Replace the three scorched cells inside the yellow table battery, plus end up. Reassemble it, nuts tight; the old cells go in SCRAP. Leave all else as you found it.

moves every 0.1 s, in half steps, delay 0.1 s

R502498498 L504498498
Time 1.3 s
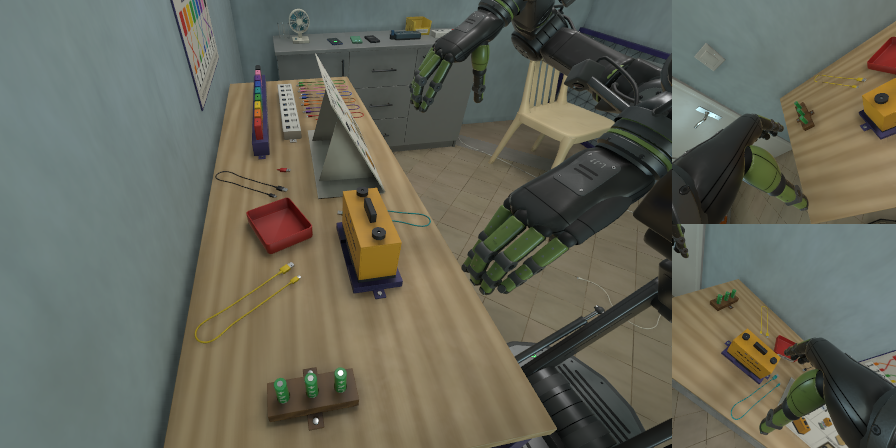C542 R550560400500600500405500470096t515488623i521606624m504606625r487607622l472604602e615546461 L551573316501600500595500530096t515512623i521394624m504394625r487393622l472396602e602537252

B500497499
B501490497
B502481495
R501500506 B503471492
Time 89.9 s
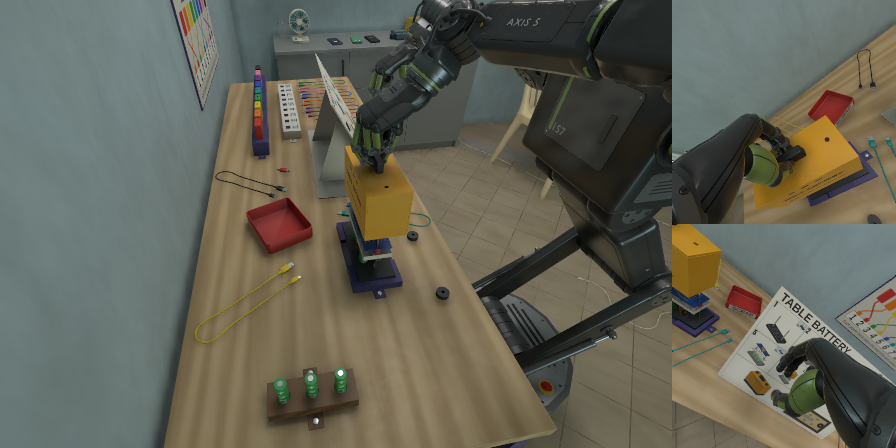C542 R533586466500600500402500482027t515526624i524567625m506567625r490540566l479539559e601555532 L516573376500600500598500518008t515465624i523443626m506442625r490460562l480462554e581518314

L524468391e555502417
L529494375e562518408
L531518373e564532408
L529536377e564542414
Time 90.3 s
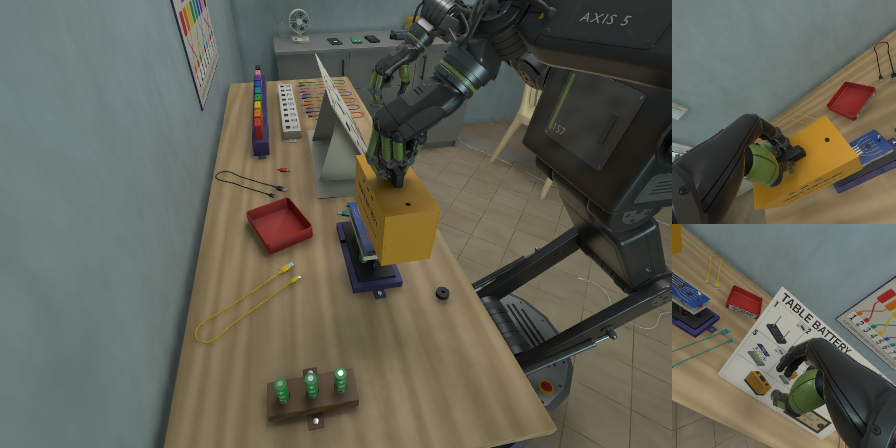C542 R533586465500600500402500481027t515526624i524567625m506567625r490540566l479539559e601555532 L521571355500600500598500518008t515465624i523443626m506442625r490460562l480462554e591519300

L528552385e563550424
L526566393e560558432
L524582405e555558443
L519592420
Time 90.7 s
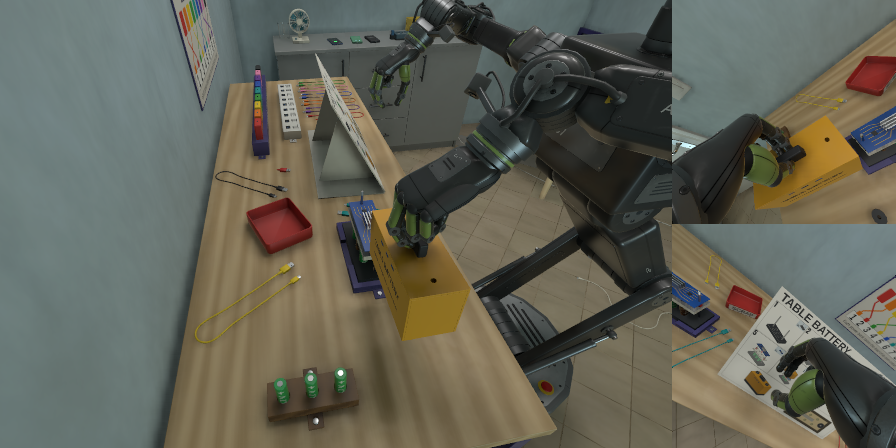C542 R533586466500600500402500482027t515526624i524567625m506567625r490540566l479539559e601555532 L526584331500600500598500518008t515465624i523443626m506442625r490460562l480462554e605530283

L515598444
L509594465
L505574486
L504554496e492516501
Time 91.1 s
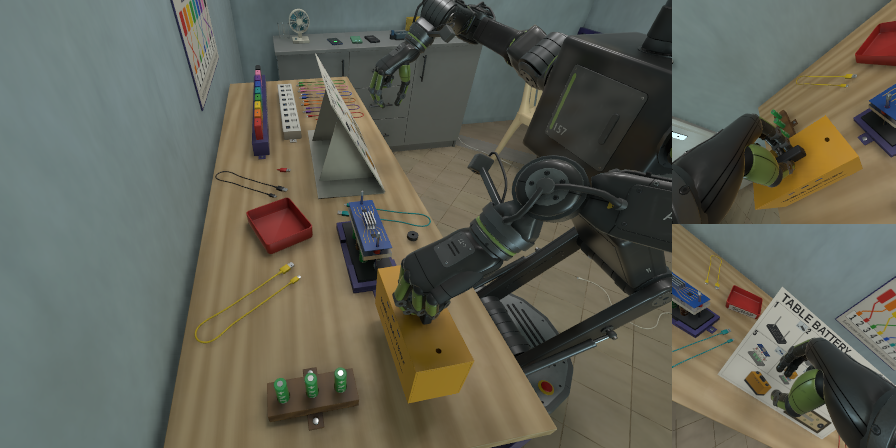C542 R533586465500600500402500482027t515526624i524567625m506567625r490540566l479539559e601555532 L529604320500600500598500518008t515465624i523443626m506442625r490460562l480462554e612542276

L502536500
L502522500
L502510500
hold
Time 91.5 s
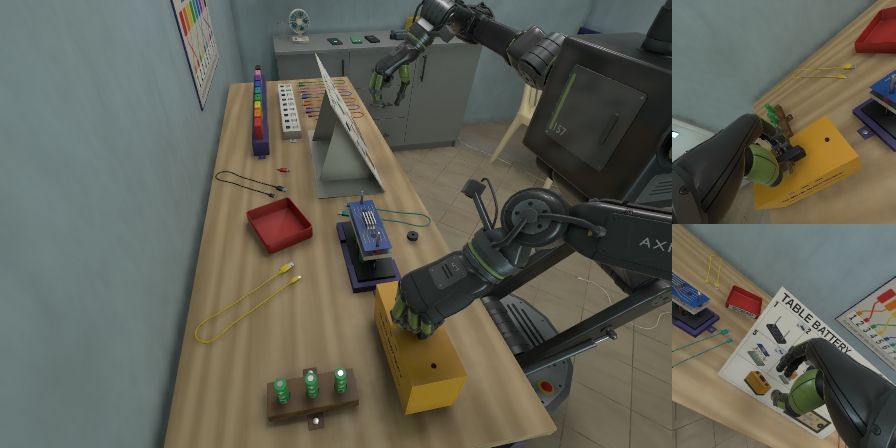C542 R533586466500600500402500482027t515526624i524567625m506567625r490540566l479539559e601555532 L529612320500600500598500518008t515465624i523443626m506442625r490460562l480462554e610545275

hold
hold
hold
L502498500
L502502500
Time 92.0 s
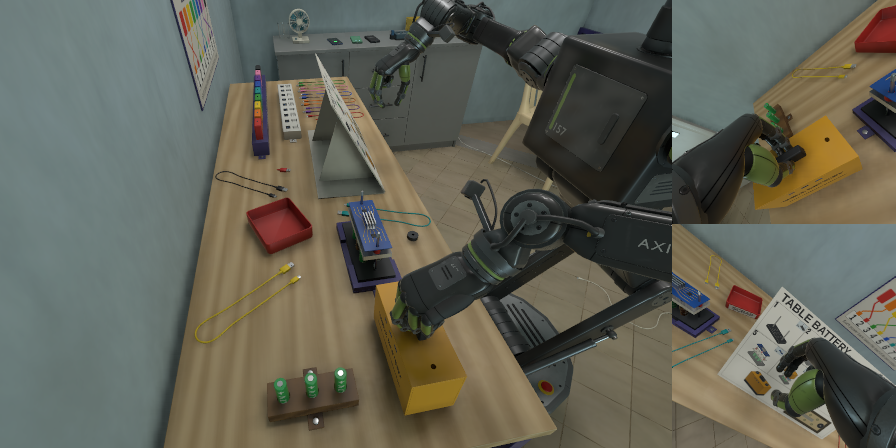C542 R533586466500600500402500481027t515526624i524567625m506567625r490540566l479539559e601555532 L529612320500600500598500518008t515465624i523443626m506442625r490460562l480462554e610545275

L502506500
L502508500
L502508500
L502508500
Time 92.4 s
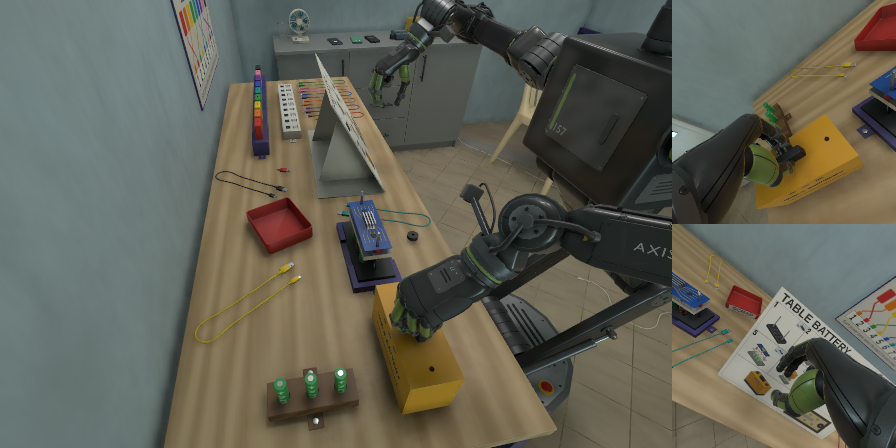C542 R533586466500600500402500481027t515526624i524567625m506567625r490540566l479539559e601555532 L529614320500600500598500518008t515465624i523443626m506442625r490460562l480462554e610546275

L502496500
hold
hold
hold
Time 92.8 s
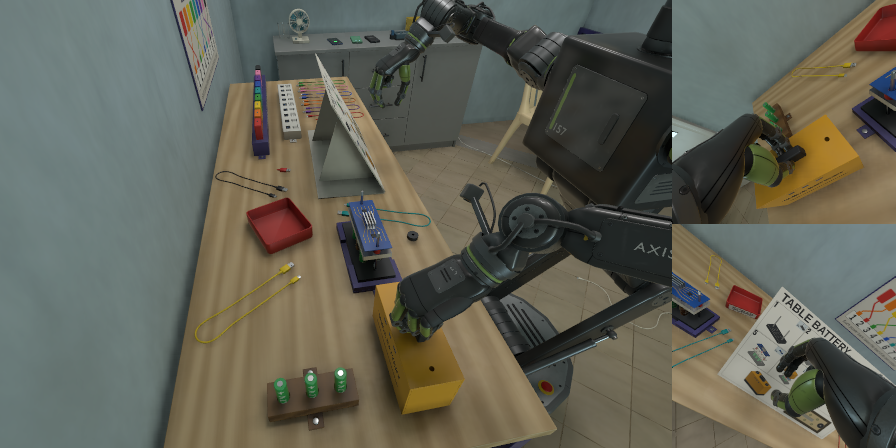C542 R533586466500600500402500482027t515526624i524567625m506567625r490540566l479539559e601555532 L529614320500600500598500518008t515465624i523443626m506442625r490460562l480462554e610546275

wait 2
L502498500t502484495i499508497m500507497l499500500
Lt499500500i500501500m500501500l500500499
Lt500502500i500498500m500498500l501500500
Lt500503500i500496500m500496500l501500500
Lt500509499i500488499m500489499r500500501l500500502
Lt500522499i500477499m500478500r500500502
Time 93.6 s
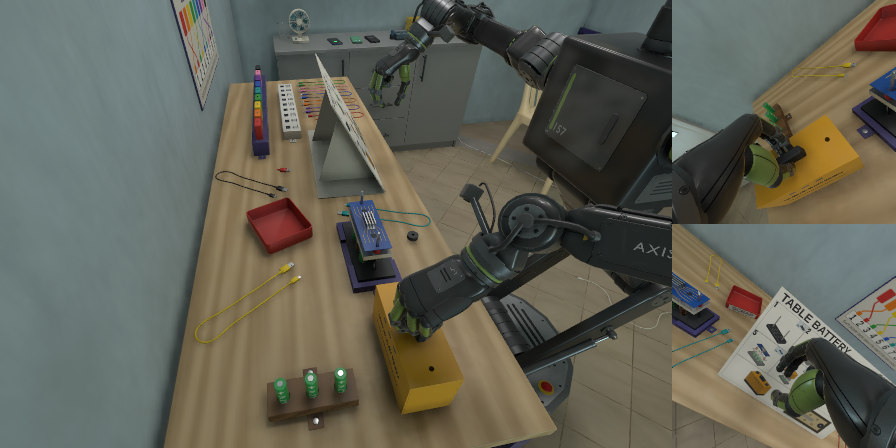C542 R533586466500600500402500482027t515526624i524567625m506567625r490540566l479539559e601555532 L529614320500600500598500518013t515469624i524440626m507440625r490460562l480462554e610546275

Lt500528500i500471500m500472501
Lt500520500r500500502l500500502
Lr500500502
Li500498500
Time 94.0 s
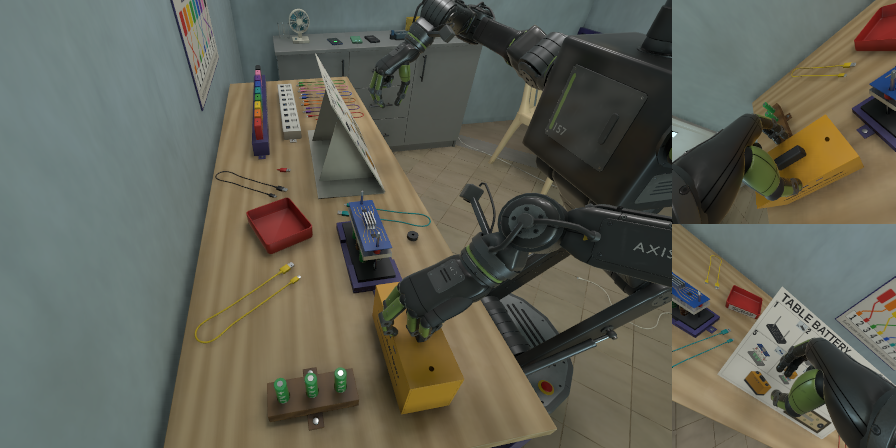C542 R533586466500600500402500482027t515526624i524567625m506567625r490540566l479539559e601555532 L529614320500600500598500518069t515495624i524411626m507411626r491460564l479462556e610546275

Lr500500501l500500501
Ll500500501
hold
Ll500499501
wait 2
L502490500
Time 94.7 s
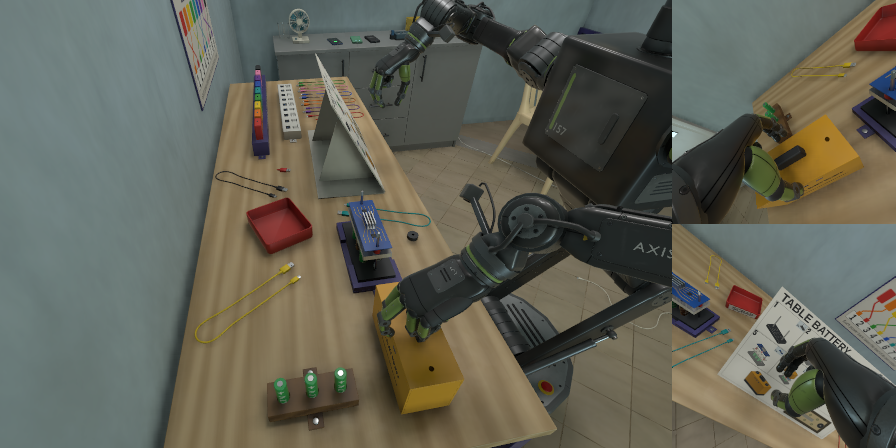C542 R533586466500600500402500482027t515526624i524567625m506567625r490540566l479539559e601555532 L529614320500600500598500518074t515498624i524409626m507409626r491460565l478461559e610546275

L502474500
L501458508
L498450524
L491456555
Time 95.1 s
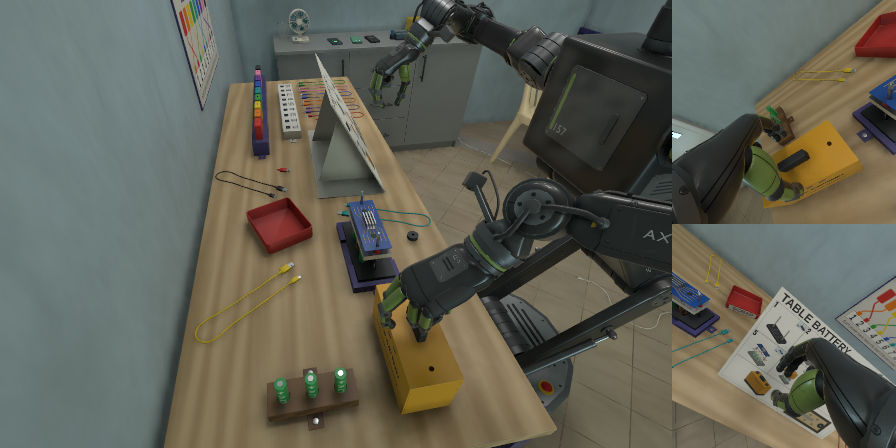C542 R533586465500600500402500482027t515526624i524567625m506567625r490540566l479539559e601555532 L529608321500600500598500518074t515498624i524409626m507409626r491460565l478461559e610544276

L482466592e432462546
L476480617
L473488627
L474496631e406480589
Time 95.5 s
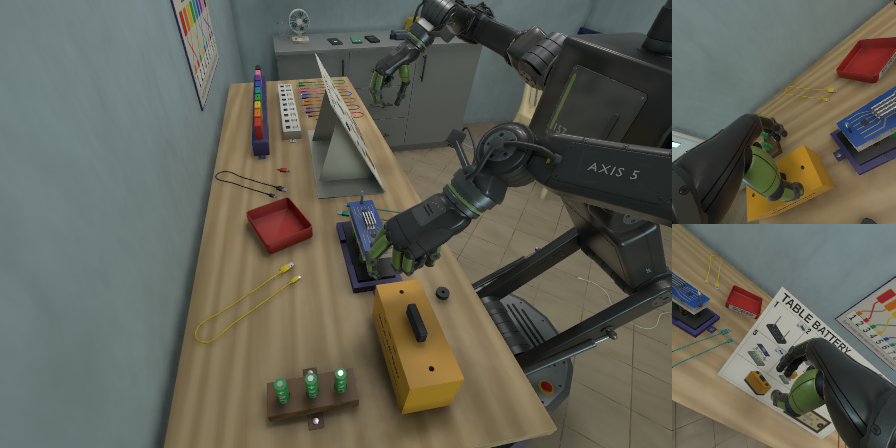C542 R533586466500600500402500482027t515526624i524567625m506567625r490540566l479539559e601555532 L523602345500600500598500518074t515498624i524409626m507409626r491460565l478461559e593536288

L474502633e409484601
L477504623e423492599
L480506612e436500594
L484506590
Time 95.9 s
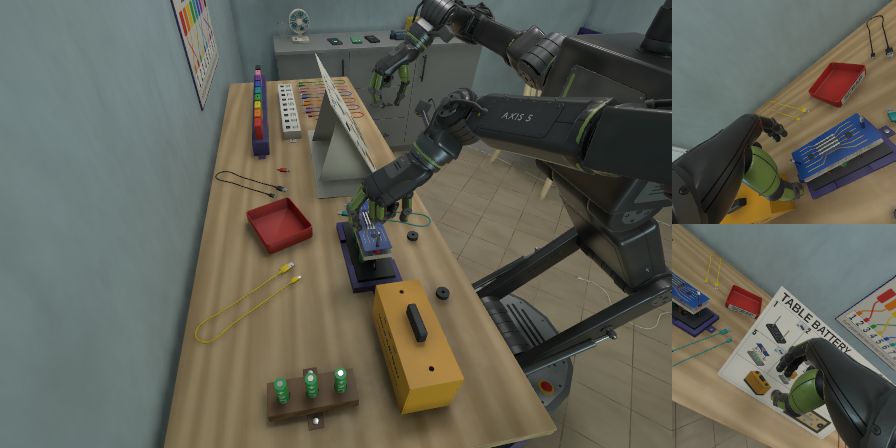C542 R533586466500600500402500482027t515526624i524567625m506567625r490540566l479539559e601555532 L518603369500600500598500518074t515498624i524409626m507409626r491460565l478461559e579534304

L490502561
L495502533
L499500510
hold
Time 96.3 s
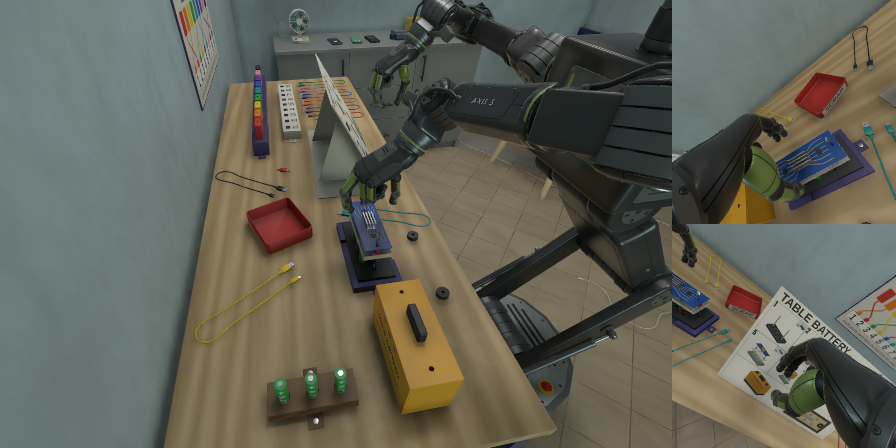C542 R533586466500600500402500482027t515526624i524567625m506567625r490540566l479539559e601555532 L516604381500600500598500518074t515498624i524409626m507409626r491460565l478461559e572535317

hold
hold
L502498500
hold
hold
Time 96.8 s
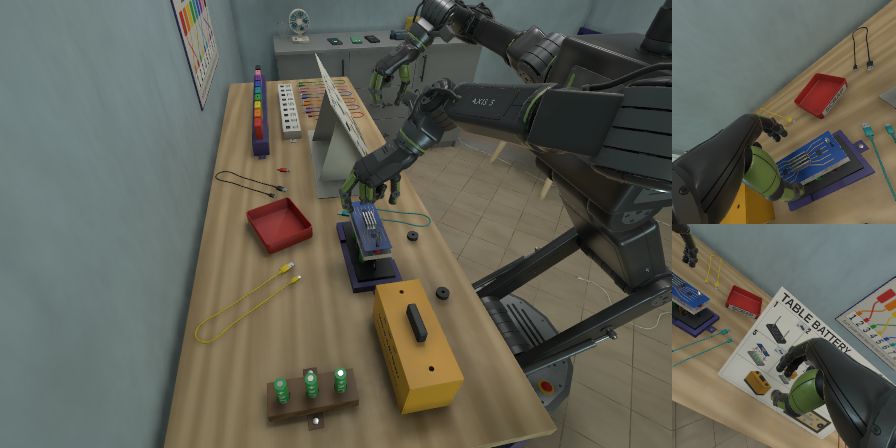C542 R533586466500600500402500481027t515526624i524567625m506567625r490540566l479539559e601555532 L516604381500600500598500518074t515498624i524409626m507409626r491460565l478461559e571535317

hold
L502512498
L502528498
L502542498
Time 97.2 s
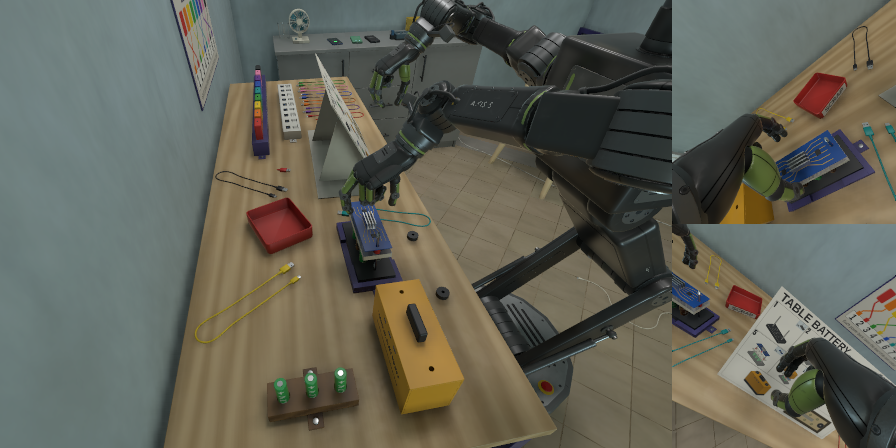C542 R533586466500600500402500482027t515526624i524567625m506567625r490540566l479539559e601555532 L516606381500600500598500518074t515498624i524409626m507409626r491460565l478461559e571536317

L502550498e489524509
L502552498
L504550500
L504540500
